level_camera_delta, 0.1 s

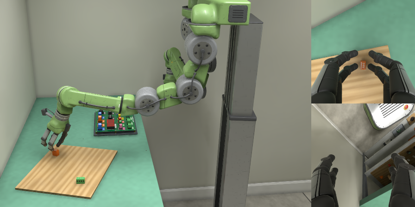R 100 762 2021, 0 100 0, -54 0 -84, 126, tips 18 -74 147, 18 74 147, -18 74 147, -18 -74 147. L -425 745 1405, -37 91 16, 39 0 92, 23, tips 18 20 147, 18 -20 147, -18 -20 147, -18 20 147. Base. Camera 805, 1 37 93, 100 -2 0

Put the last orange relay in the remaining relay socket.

R500500500 L501509500500500500497t500498500i500502500m500503500r500498500 B500500500
